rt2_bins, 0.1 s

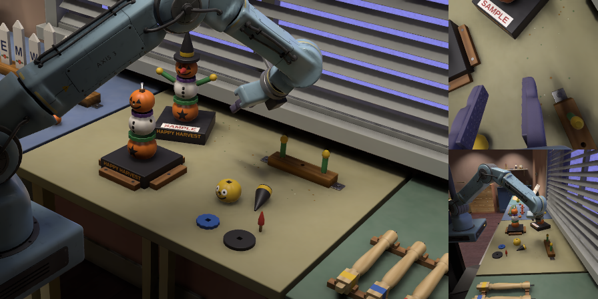R 655 -145 151, 17 68 -71, 97 -24 -1, 39. Camera -616 -949 817, 73 50 -46, 58 -81 5

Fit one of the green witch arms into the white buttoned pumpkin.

0 139 113 119 130 125 103 117
